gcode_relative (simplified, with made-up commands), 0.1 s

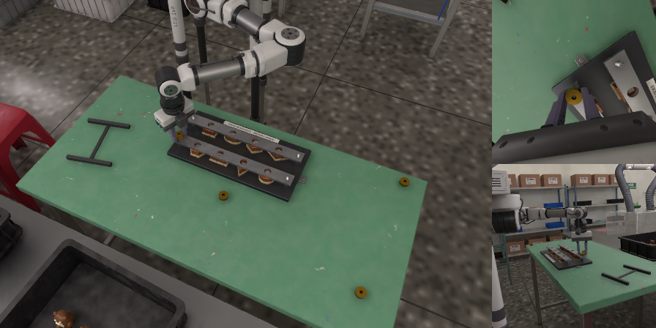R 636 0 66, -1 -1 -100, -80 60 0, 28. Base. Camera 1381 355 1023, -57 -11 -81, -19 98 0

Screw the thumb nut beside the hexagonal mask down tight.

G91 G1 X0.1 Y-0.8 Z-0.1 A0.1 B-0.1 C-11.8 S0.2
